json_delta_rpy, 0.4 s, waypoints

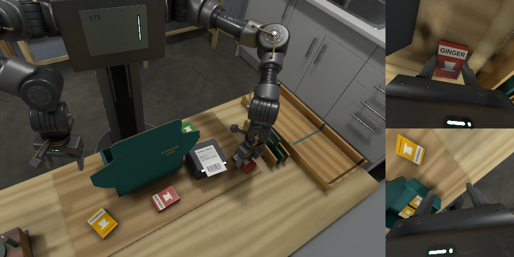R 489 -251 178, 2 -11 -99, -35 -93 10, 76. L 580 356 29, 0 0 -100, -28 96 1, 57. Base. Camera 971 -102 871, -55 30 -78, 37 92 9

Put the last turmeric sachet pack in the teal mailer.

{"right": {"position": {"x": 115.2, "y": -22.0, "z": -9.0}, "rotation": {"roll": -1.5, "pitch": -3.3, "yaw": 16.0}}, "left": {"position": {"x": -0.1, "y": 1.1, "z": 17.3}, "rotation": {"roll": 0.0, "pitch": -0.1, "yaw": -0.1}, "grip": 0.50}}
